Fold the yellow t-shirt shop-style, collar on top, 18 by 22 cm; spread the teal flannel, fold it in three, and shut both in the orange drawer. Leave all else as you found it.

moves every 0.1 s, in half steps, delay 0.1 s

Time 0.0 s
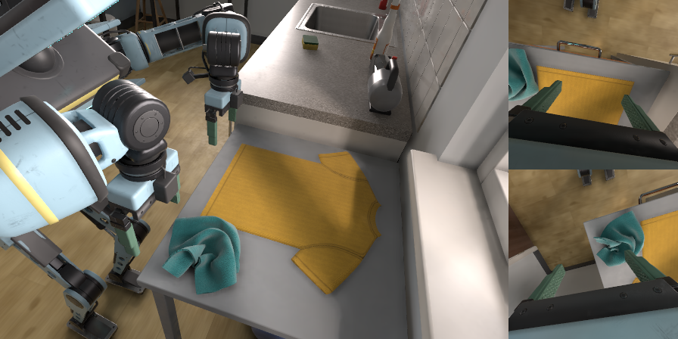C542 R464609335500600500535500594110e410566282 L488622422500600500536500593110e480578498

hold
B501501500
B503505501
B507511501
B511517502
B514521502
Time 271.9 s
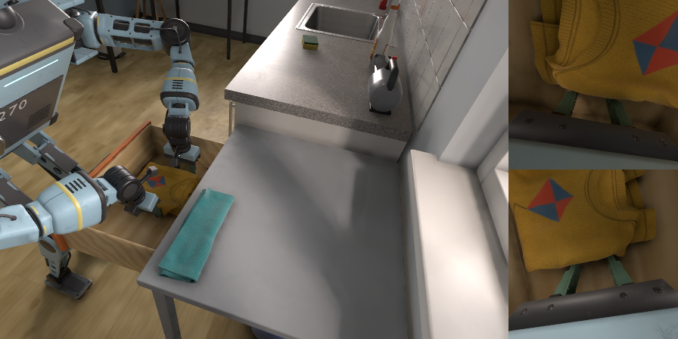C542 R432696413512593536595500469050e375629338 L452697459503599510405500531050e442599517

R504502511 L498500494
R504500511
R503500510 L499500496
R504500507
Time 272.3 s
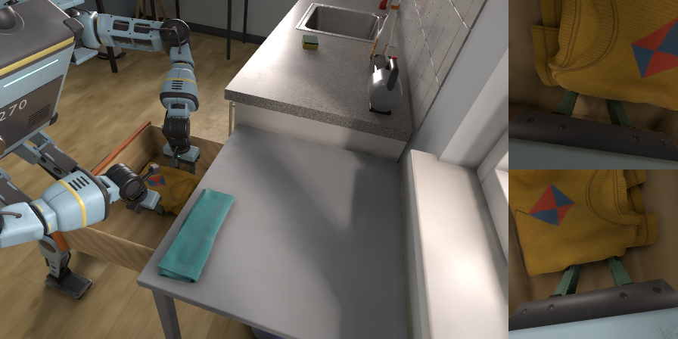C542 R433696416512593536595500469050e377629339 L452697458503599510405500531050e442599516

hold
hold
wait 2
R498500494 L501500504
R496500487 L503500510
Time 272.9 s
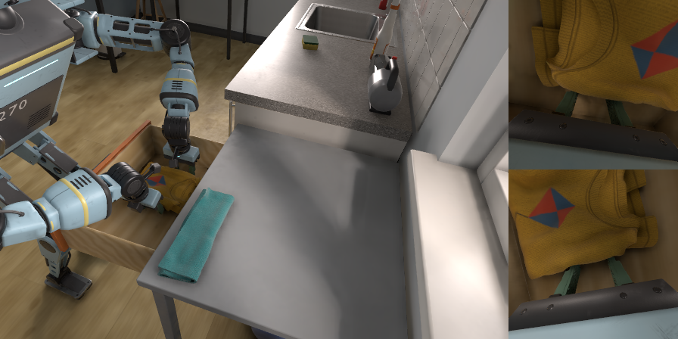C542 R433696417512593536595500469050e377629340 L452697458503599510405500531050e442599516

R494500483 L504498513
R494498483 L504496513
R493496484 L504494511
R492496482 L503492510
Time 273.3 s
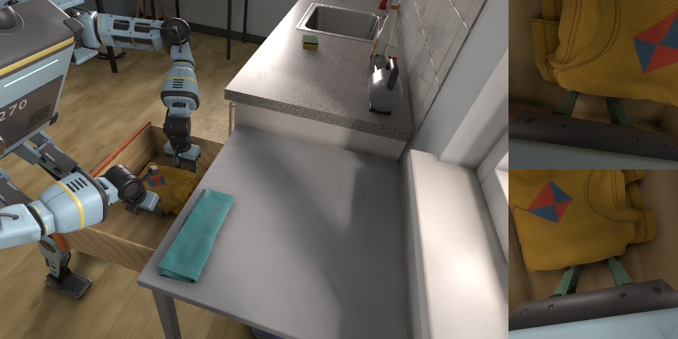C542 R432696413512593536595500469050e375629338 L453697460503599510405500531050e442599518

R493494479 L502486508
R494490481 L502484506
R495486485e494484487 L499484504
R496484487 L499484503498500501500
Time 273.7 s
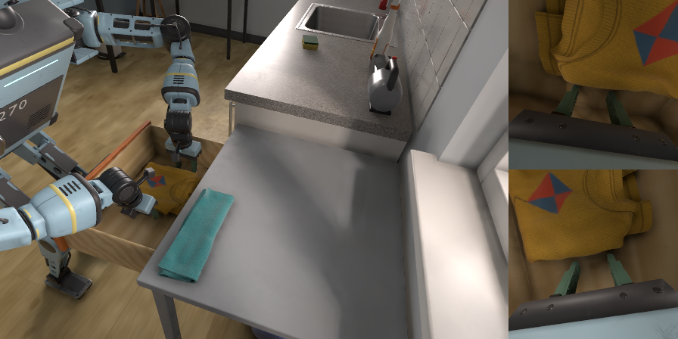C542 R431695410512593536595500469050e373628335 L453694461503599510405500531050e442597520

R496484489 L500482500
R494484489 L500484500496500501500
R496482493 L498484501
R498482494 L498486501498500501500
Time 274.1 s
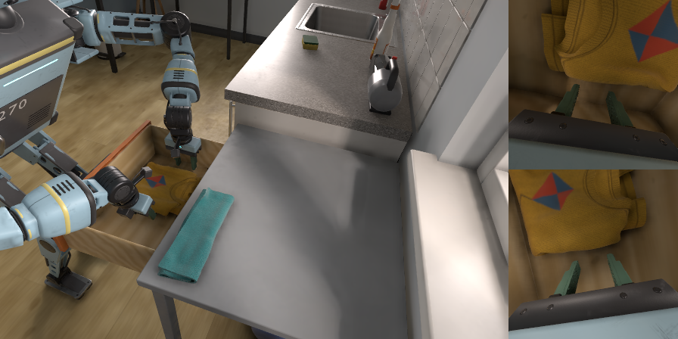C542 R430691407512593536595500469050e371625332 L453691462503600508405500531050e442595522

R499482496 L500486500498500501500
R499484496 L500488500
R497490499
hold
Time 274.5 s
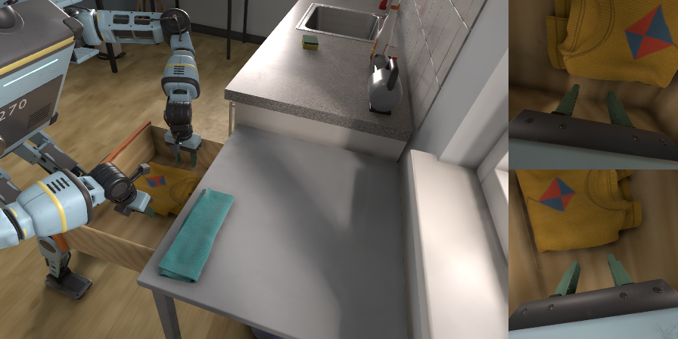C542 R429688406512593536595500469050e371623331 L453688462502600507405500531050e441594524

hold
hold
R502506499 L502504499
R502510499 L502508499502500499497e501498491
R500512500 L504512499e502500487
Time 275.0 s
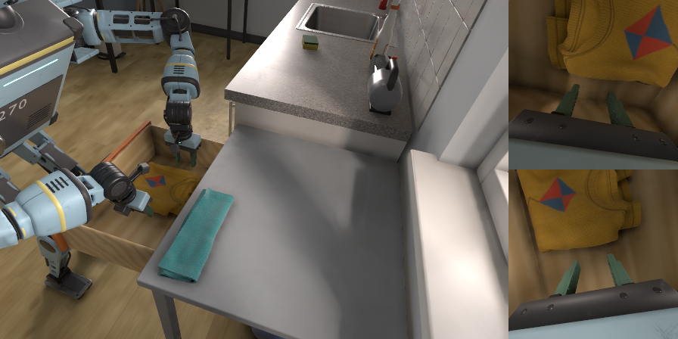C542 R429688406512593536595500469050e371623331 L453688462502600507405500531050e441594524

R501512502 L506512498502500499500
R503514501 L504514499502500499500
R503514501 L504516499502500499500
R503514501 L504516499502500499500
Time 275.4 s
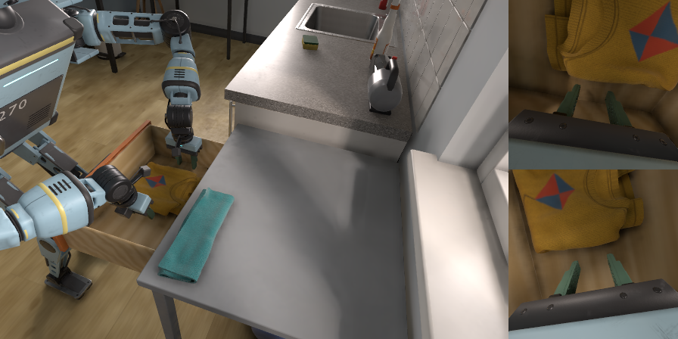C542 R429690406512593536595500469050e371625332 L454690462503600508405500531047e442594522

R501512504 L504516499502500499497
R501512504 L501518497
R502514506 L501518497
R502514508 L503516495
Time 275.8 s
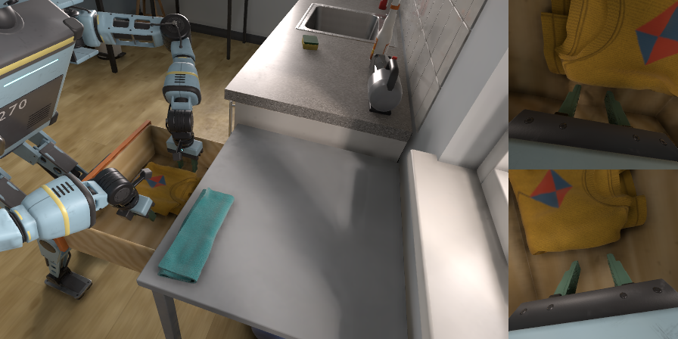C542 R430693407512593536595500469050e371626333 L454694461503600510405500531044e442597520

R503514510 L502514493
R504512511 L498508492498500501500
R504508513 L498502492496500501500
R504504513 L498500494494500502500
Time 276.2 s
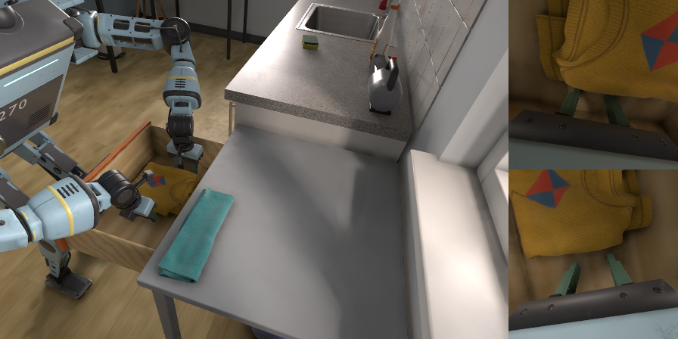C542 R430696408512593536595500469050e372628334 L455697460503600509405500531044e442599518

R504502513 L498500494494500502500
R505500515 L498500492492500502500
R506500517 L497498490492500502500
R506500517 L498498492494500502500
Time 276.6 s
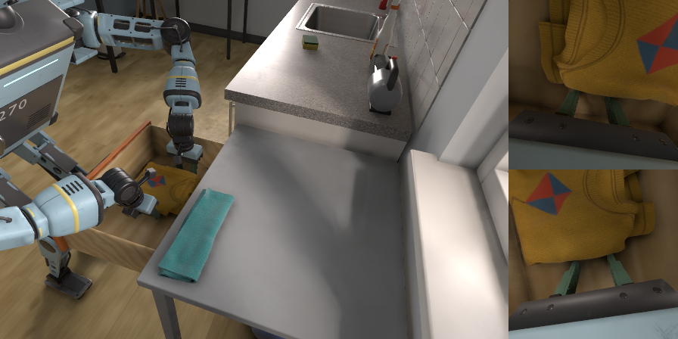C542 R431696411512593536595500469050e374629337 L454697459502600505405500531044e442600520

R505500515 L498498492494500502500
R505500515 L498500492494500502500
R505500515 L498500492494500502500
R505500515502500499500 L498498492494500502500
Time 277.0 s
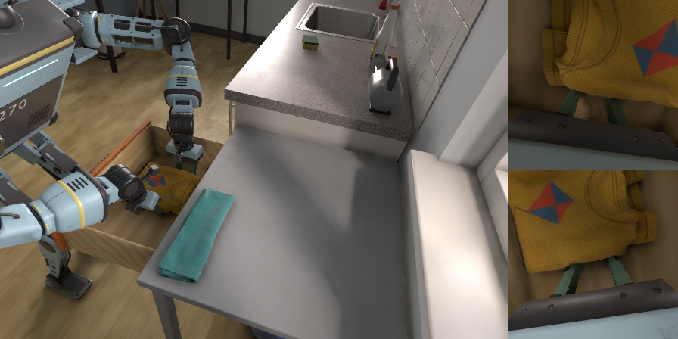C542 R432696414512593536595500469050e376629339 L454697457500600501405500531044e442600521

R506500511504500499500 L498498492494500502500
R506498511 L498498492494500502500
R504498513502500499500 L498498494494500502500
R504496513502500499500 L499498496
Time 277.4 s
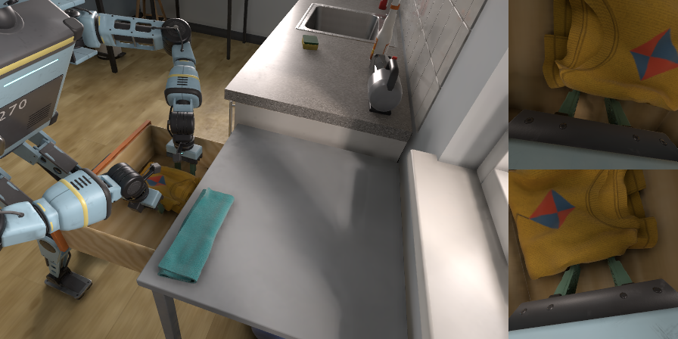C542 R434696417512592537595500469050e377630341 L453696455499600496405500531044e442601522

R503498510 L499498496496500501500
R502498506502500499500 L499498496
hold
hold
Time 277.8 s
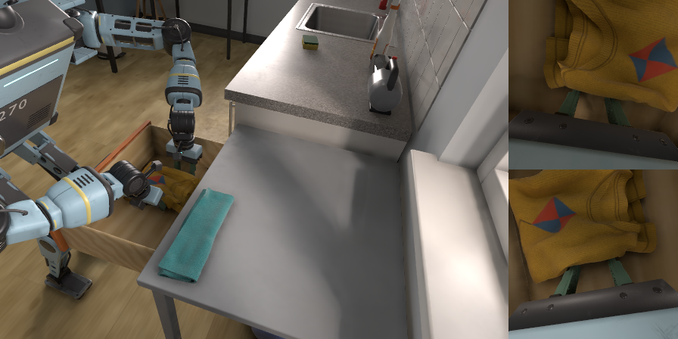C542 R434696420512592538595500469050e378630342 L453696454498600493405500531044e441601523

hold
hold
hold
R497500490 L501500504504500499500
R494500481 L503500510506500498500
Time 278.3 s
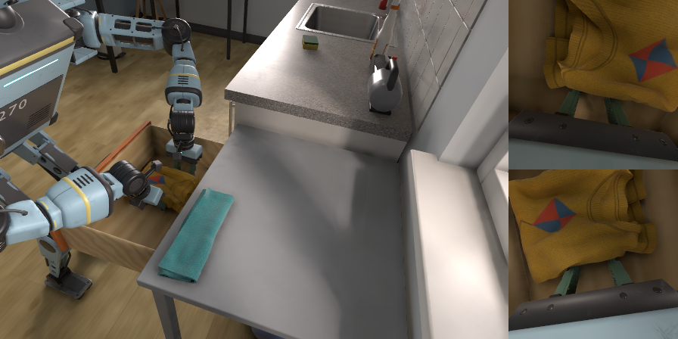C542 R434696420512591538595500469050e378630342 L453696454498600493405500531044e441601523

R493500477e487490481 L504500513508500498500
R493498477 L505498515508500498500
R492496475 L505498515510500497500
R490496476498500501500 L506496517510500497500
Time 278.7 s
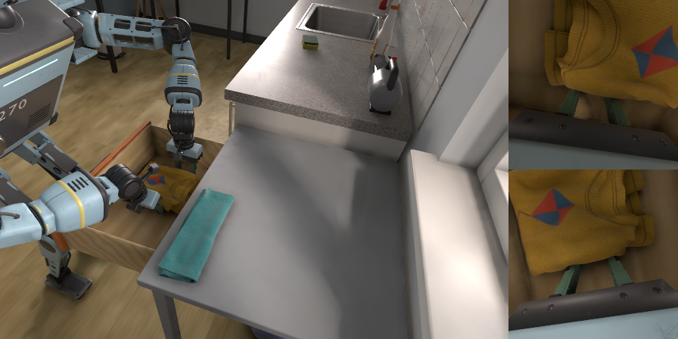C542 R433696416513591539595500469050e376629338 L454696456499600498405500532044e442600522

R491490473496500501500 L504488518510500497500
R492482475494500502500 L503478516510500497500
R495476478 L501472508504500499500
R496474482496500501500 L498472501498500501500e499476509
